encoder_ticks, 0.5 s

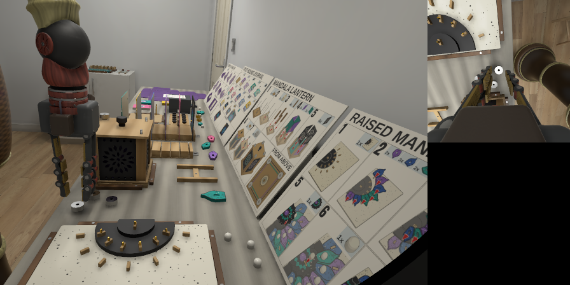R joints 7 28 45 92 0 15 66, 506 -57 56, -1 0 -100, -96 -29 1, 34. Torso joints 413. Base. Camera 868 -489 359, -18 92 -34, 97 22 9
2127,2369,2561,3097,2048,2213,2800,34,413,0,0,2048

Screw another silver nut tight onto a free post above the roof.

2128,2401,2568,3074,2052,2199,3088,34,413,0,0,2048
